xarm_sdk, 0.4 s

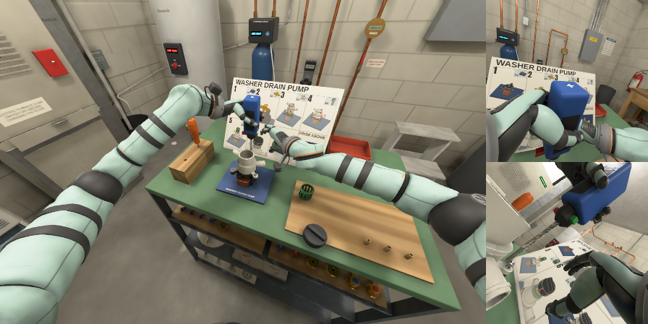R 696 22 108, 55 37 -75, 60 45 66, 60, tips 12 3 105, 20 75 106, 6 75 105. L 630 53 230, -17 -84 -51, -98 20 -1, 29, tips 14 -16 104, 19 -55 104, 5 -60 105. Base. Head 10 32. Camera 181 16 479, 72 14 -68, 17 -99 -3
right.set_servo_cartesian([695.8, 21.7, 108.2, 138.5, 1.5, 125.2])
right.set_gripper_position(631)
right.move_thumb(12.3, 2.8, 104.8)
right.move_index(19.6, 75.0, 105.6)
right.move_middle(5.6, 75.5, 105.5)
left.set_servo_cartesian([630.0, 53.5, 230.1, -179.1, -59.0, -102.2])
left.set_gripper_position(307)
left.move_thumb(14.5, -16.1, 104.4)
left.move_index(19.1, -55.2, 104.5)
left.move_middle(5.0, -60.4, 105.4)
base.move(0.0, 0.0, 0.0)
head.move(9.7, 32.1)

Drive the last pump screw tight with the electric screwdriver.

right.set_servo_cartesian([695.8, 21.8, 108.1, 138.5, 1.5, 125.2])
right.set_gripper_position(629)
right.move_thumb(12.3, 2.9, 104.8)
right.move_index(19.6, 75.2, 105.6)
right.move_middle(5.5, 74.9, 105.6)
left.set_servo_cartesian([630.2, 53.7, 228.3, -179.3, -58.9, -102.1])
left.set_gripper_position(148)
left.move_thumb(14.2, -44.8, 95.4)
left.move_index(17.9, -43.5, 100.9)
left.move_middle(4.5, -44.4, 99.4)
base.move(0.0, -0.1, 0.0)
